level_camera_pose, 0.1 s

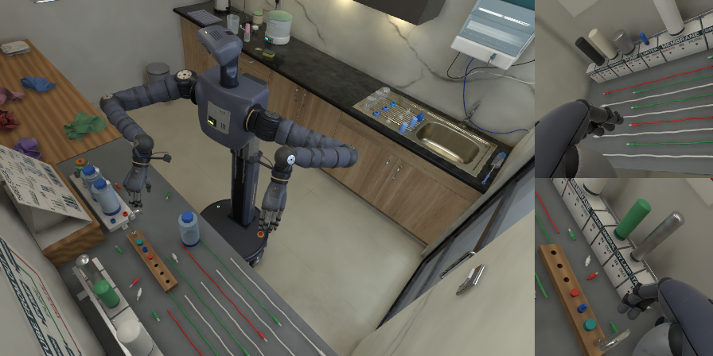R -395 985 743, 0 100 0, -24 0 -97, 64, tips 15 7 124, 24 86 125, 7 87 126, -10 40 66, -21 39 59. L 90 868 612, 0 100 0, 25 0 97, 96, tips 15 12 123, 21 -106 124, 4 -106 125, -13 -107 122, -28 -104 102. Base. Camera 2079, 8 74 67, 99 -11 0
R401746436500600500476500403064t500500500i500500500m500500500r500500500l500500500 L522717403500600500525500597096t500500500i500500500m500500500r500500500l500500500 B500500500

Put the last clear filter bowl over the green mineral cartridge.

R414747431500600500490500400064i500501500
